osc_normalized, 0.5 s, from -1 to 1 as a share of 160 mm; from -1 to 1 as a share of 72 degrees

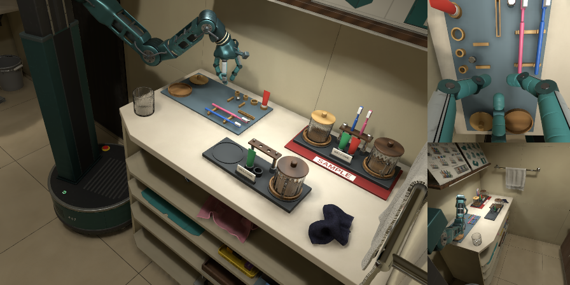R 649 50 135, 11 0 -99, -78 -62 -9, 28, tips 0 -22 152, 19 11 153, -19 11 152. Base. Camera 959 -1160 821, -21 75 -63, 94 33 8

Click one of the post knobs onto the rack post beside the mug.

[0.237, 0.336, -0.409, -0.009, 0.084, 0.109, 0.62, 0.000, 0.000, 0.000, 0.000, 0.000, 0.000, 0.000, 0.000, 0.000, 0.000, 0.000, 0.000]
